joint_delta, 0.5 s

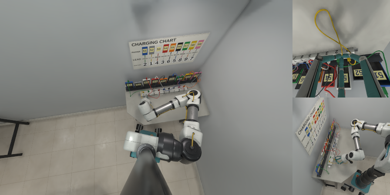R joints 72 15 -113 135 27 -101 58, 411 83 79, 57 6 -82, 31 91 29, 0, tips 0 -4 201, 6 5 201, -5 4 199. Torso joints 428. Base. Camera 37 6 1077, 35 7 -93, 20 -98 0

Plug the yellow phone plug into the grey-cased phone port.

R511507533506551508479500t500508497i491493495m506496497 B500500500
